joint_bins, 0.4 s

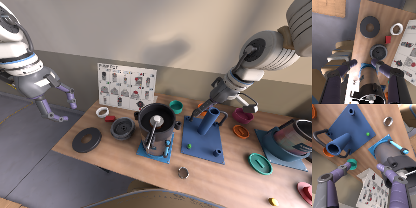R joints 139 32 -116 125 -59 21 60, 362 -183 288, 20 14 -97, -56 83 1, 63, tips 0 -40 146, 0 39 146. L joints 151 39 -124 121 -75 41 -17, 317 291 329, 0 0 -100, 100 0 0, 34, tips 0 26 146, 0 -25 147. Torso joints 486. Base. Camera 102 1 595, 68 0 -73, 1 -100 0

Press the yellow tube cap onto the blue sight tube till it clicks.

123 188 101 145 116 112 42 129 128 128 128 128 128 128 128 128 128 128 128 128 128 68 128 128 128 128 128 128 128 128 128 128
